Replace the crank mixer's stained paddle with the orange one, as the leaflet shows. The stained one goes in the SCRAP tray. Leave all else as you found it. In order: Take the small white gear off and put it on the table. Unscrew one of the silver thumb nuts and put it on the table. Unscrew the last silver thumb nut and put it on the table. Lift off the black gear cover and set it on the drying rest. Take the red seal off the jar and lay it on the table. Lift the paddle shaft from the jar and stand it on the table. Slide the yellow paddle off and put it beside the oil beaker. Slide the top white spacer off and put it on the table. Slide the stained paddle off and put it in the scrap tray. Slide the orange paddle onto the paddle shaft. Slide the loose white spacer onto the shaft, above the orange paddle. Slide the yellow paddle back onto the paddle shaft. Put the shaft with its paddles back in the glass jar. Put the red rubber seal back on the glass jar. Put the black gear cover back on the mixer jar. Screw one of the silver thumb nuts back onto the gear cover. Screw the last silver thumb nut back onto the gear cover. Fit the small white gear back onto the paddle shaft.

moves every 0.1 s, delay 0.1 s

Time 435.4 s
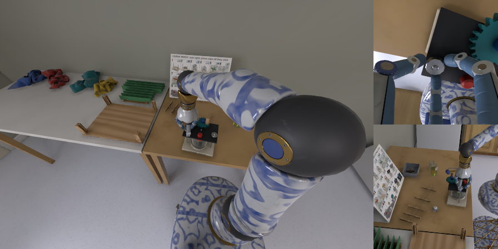C551 R501620341500600499597500475035t500473647i522512646m478513646e535531271

R500500500500445500500t500501500
R500500500500445500500
R500500500500445500500
R500499500501445500500
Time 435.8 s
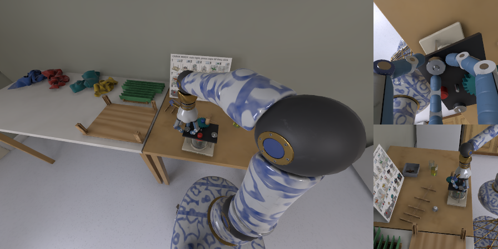C551 R501619340500600500584500554036t500473646i523513646m477513646e535531271

R500500501500445500500
R500500500500445500500
R501500500500445500500
R501499500500445500500
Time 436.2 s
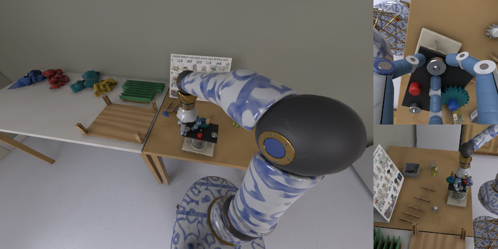C551 R501619341500600500518500598036t500473646i523513646m477513646e535531271

R500500500500445500500
R500500500500445500500
R500500500500445500500
R500500500500445500500
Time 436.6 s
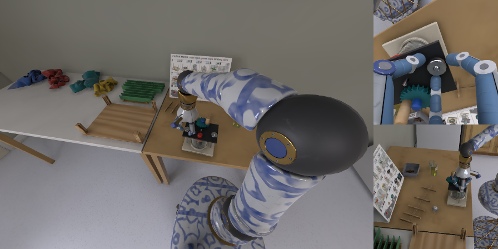C551 R501619341500600500441500580036t500473646i523513646m477513646e535531272

R500500500500446500500
R500499500500446500500
R500499500501445500500
R500500500501445500500
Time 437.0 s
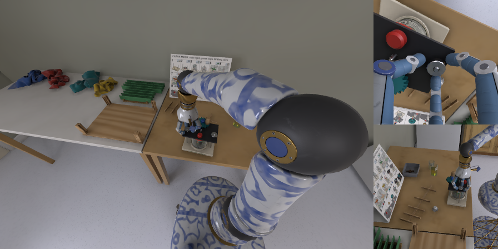C551 R501619341500600500401500512036t500473646i523513646m477513646e536531272

R500500499500445500500
R500500500500445500500
R500500500500445500500
R500500500500445500500
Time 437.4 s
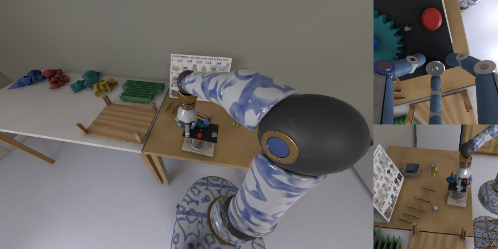C551 R501619341500600500423500436036t500473646i523513646m477513646e536531272

R500500500500445500500
R500499500501445500500
R500499500501449500500
R501500500500468500500
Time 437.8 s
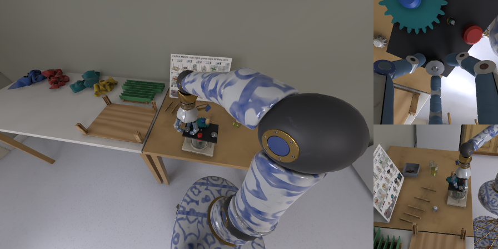C551 R501619341500600500494500400036t500473646i523513646m477513646e536531272

R500500500500488500500
hold
Rt500502500i498499500m501499500
Rt500505500i496498500m503498500
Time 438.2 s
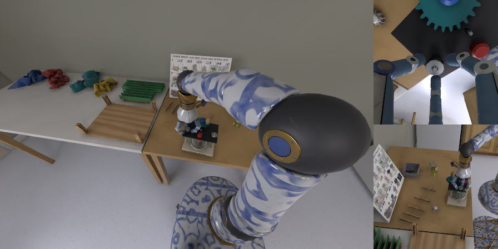C551 R501619341500600500513500401036t500474646i523513646m477513646e536531272

hold
Rt500505500i496498500m503498500
Rt500499500i496498500m503498500
Rt500499500m503498501
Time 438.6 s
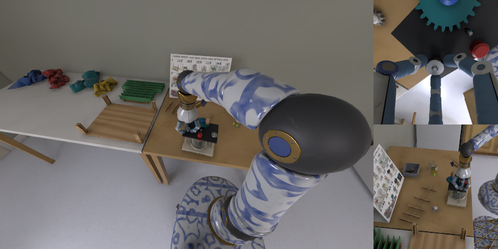C551 R501619341500600500513500401028t500478647i519511646m480511646e536531272

Rm504498500
Rt500506498i496498498m504498498
Rt500512496i489494494m511494494
Rt500517493i482490489m518490489
Rt500514494i484491491m516491491
Rt500511495i487493493m513493493
Ri487493494
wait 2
R501500500500523500500
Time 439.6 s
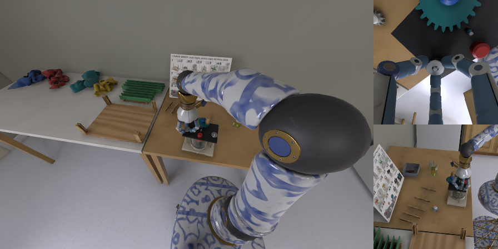C551 R501619341500600500513500401023t500479646i516509646m483510646e536531272

R500500500500545500500
R500499499499554500500t500511495i486493493m513492493
R501500500499555500500t500513494i484492491m515491491
R501500500500556500500t500515493i482491490m517490490
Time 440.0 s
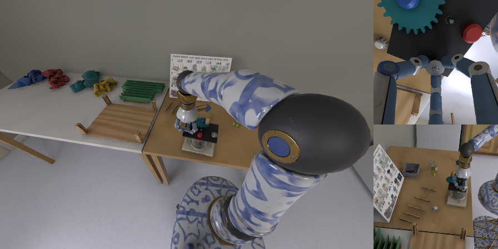C551 R501619341500600500452500412023t500479646i516509646m483510646e536532272

R500499500500556500500i481491489m518489489
R500499500500555500500
R500499500500555500500
R501499500500555500500
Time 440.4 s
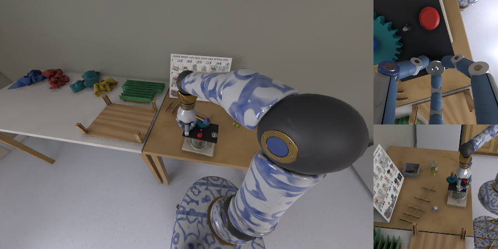C551 R501620341500600500403500475023t500480646i516509645m483511646e536531272

R501499500500555501500
R501499500500555501500
R501499500499555500500
R501500500499555500500i480492489m517487490
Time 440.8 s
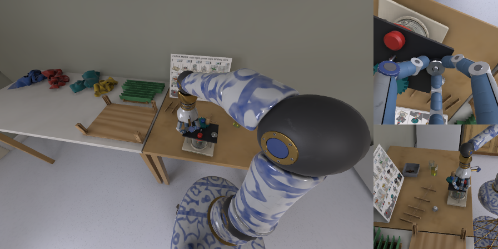C551 R501620341500600500416500554023t500480646i516509646m484511646e535531272

R501500500500555500500
R501499500500555500500
R501499500499556500500
R501500499499556500500
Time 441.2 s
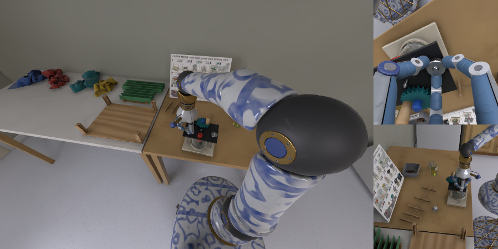C551 R501620341500600500482500598023t500480646i516509646m483511646e535532272

R502500499500555500500
R502499499500555500500
R501499499500555500500i479493489
R501500499500555500500
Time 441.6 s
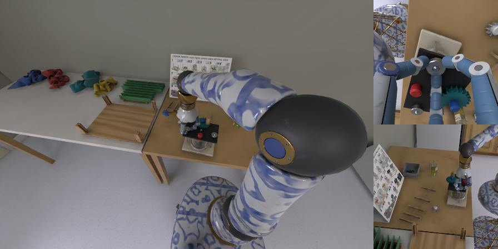C551 R501620341500600500560500580023t500480646i516510646m484511646e535531271

R501500499499555500500
R501499499499555500500
R501499499499555500500
R501500499500555500500
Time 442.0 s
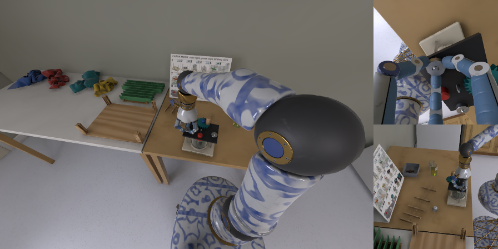C551 R501620341500600500599500511023t500480646i516510646m483510646e535531271

R501500499500555499500
R501499498499555500500
R501499498499552500500t500511495i484494492m514492493
R501499498500532500500t500504499i494498498m505497498
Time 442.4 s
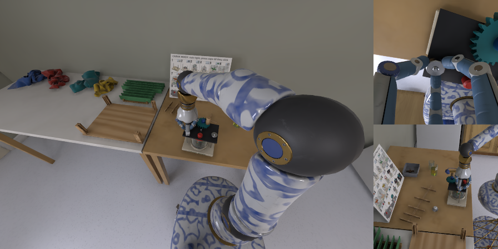C551 R501620341500600500577500436023t500480646i516510645m483510646e534531271

R500500499500511500500t500500499i501500500m500501500
R500500499t500499500i501501500m499501500
R500500499500495500500t500499500i501502500m498501500
R500500499500477500500t500498500i501502500m498501500
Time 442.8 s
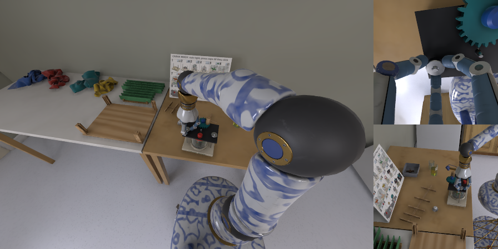C551 R501620341500600500563500423027t500477646i518510646m482511646e534531271

R500500499500458500500t500497500i502503500m497502500
R500500500500448500500t500498499i502502500m498501500
R500499500501447500500i503501500m498501500
R500499500501447500500t500499500i503501500
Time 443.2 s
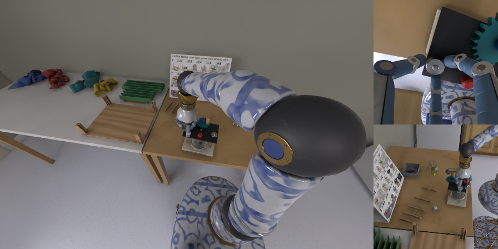C551 R501620341500600500596500474032t500475646i520513646m479512646e535531271

R500500500500447500500m498501500
R501500500500447500500t500499501i502501501
R501500501500447500500
R500500500500447500500
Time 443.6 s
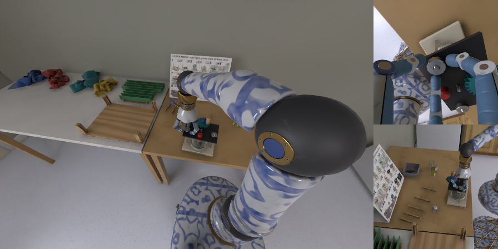C551 R501620340500600500587500550036t500474646i522514646m477513646e535531271

R500500500500447500500
R500499500501447500500
R500499500501447500500
R500500500500447500500
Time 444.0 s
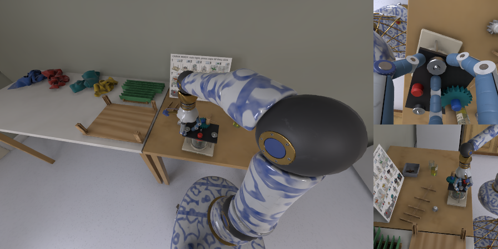C551 R501620341500600500526500597037t500473647i523514647m477513646e535531271

R500500500500447500500
R500500500500447500500
R500500500500447500500
R500500500500447500500
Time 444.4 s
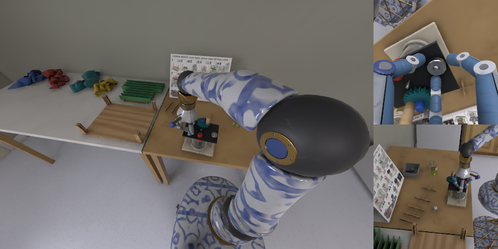C551 R501620341500600500449500586037t500473647i523514647m477513646e535531272

R500500500500447500500
R500500500500447500500
R500500500501447500500
R500499500501447500500
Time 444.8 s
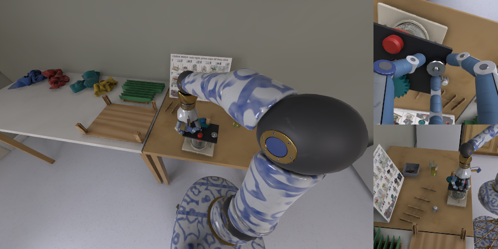C551 R501620341500600499403500525037t500473647i523514647m477513646e536531272

R500499500500447500500
R500500500500447500500
R501500500501448500500
R500500500501447500500
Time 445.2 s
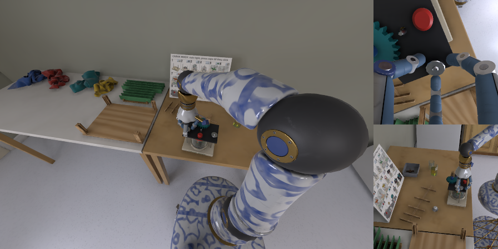C551 R501620341500600500414500449037t500473647i523514647m477513646e536531272

R500500500500447500500
R500500500500447500500
R500499499501451500500
R500499500501469500500
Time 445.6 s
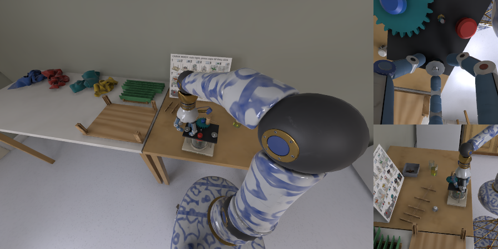C551 R501620341500600500475500403037t500473647i523514647m477513646e536531272

hold
R500500500500498500500
Rt500503500i497498500m501499501
Rt500505500i495497500m503498501
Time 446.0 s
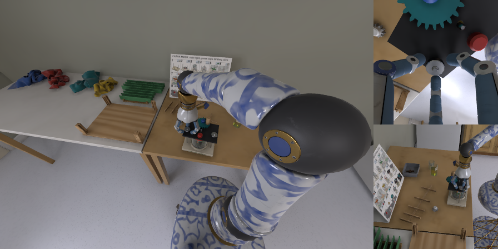C551 R501620341500600500494500400037t500474647i523514647m477513646e536531272

Rt500505500i495497500m504498500
Rt500505500i495497500m505497500
Rt500500499i496497500m505497500
Rt500503499i497498499m503498499
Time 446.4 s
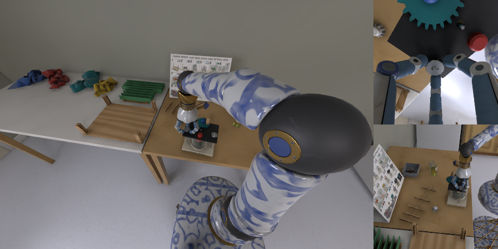C551 R501620341500600500493500400027t500478647i517511647m481511647e536531272

Rt500509496i491494495m509495495
Rt500516493i484491490m516491490
Rt500517492i481489488m519489489
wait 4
R500498499
hold
hold
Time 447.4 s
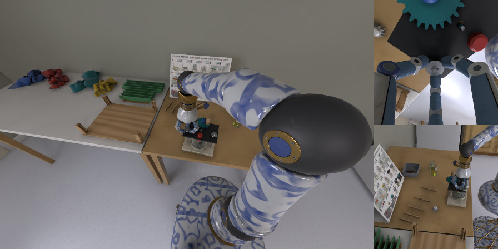C551 R501620340500600500493500400023t500479646i515509646m482509646e536531272

R500498499500522500500
R500499499499543500500
R500499500499551500500
R500498500500552500500
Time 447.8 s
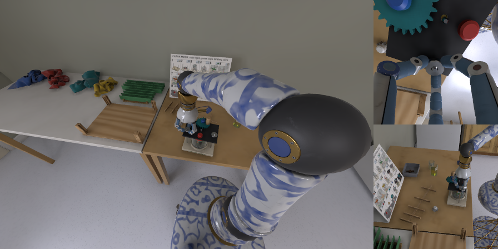C551 R501620340500600500446500416023t500480646i516508646m483511646e536532272

R500498499500552500500
R501499500499552500500i481492489m516487489
R501499500499552500500
R500498499500552500500
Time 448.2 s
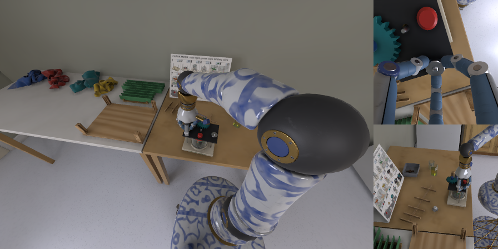C551 R501620340500600500403500477022t500480646i516508646m483511646e536531272

R501498500500552500500
R501499500500552500500
R501499500500552500500
R501498500499552500500
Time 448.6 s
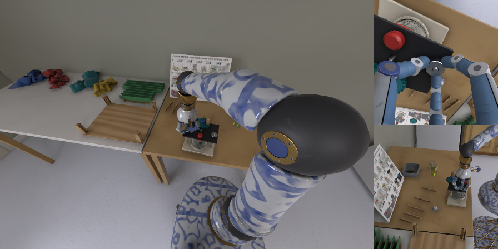C551 R501620340500600500414500551022t500481646i516509646m483511646e536531272

R501498500499552500500
R501499500500552500500
R502498499500552500500
R502498499500552500500
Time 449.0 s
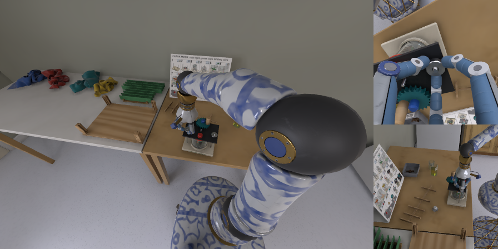C551 R501620341500600500475500597023t500481646i516509646m483511646e535531272

R501499499500552500500t500513494i480492489m516485489
R502498499500552500500
R502498499500552500500
R502499499500552500500
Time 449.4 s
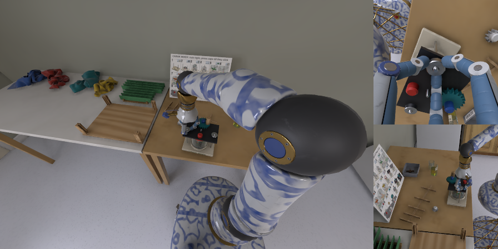C551 R501620341500600500549500587023t500481646i516509646m483511646e535531271

R502499498499552500500
R502498498499552500500
R501498498500552500500
R501499498500548500500i479493489m515485490
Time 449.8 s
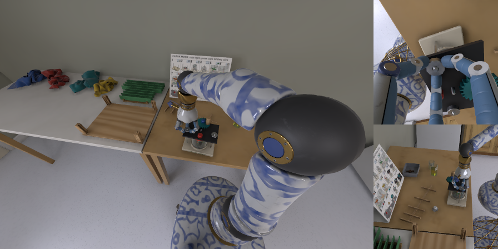C551 R501620341500600500596500528023t500480646i517509646m484511645e535531271

R501499498500530500500
R501498498500511500500
hold
hold
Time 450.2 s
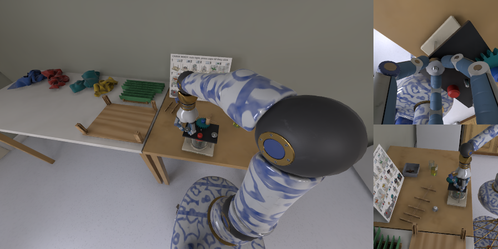C551 R501620341499600500600500501023t500480646i516509646m483510645e535531271

R501499498499512499500t500515493i478494489
R501499498499523499500
R500498498499527500500
R500498498500528500500
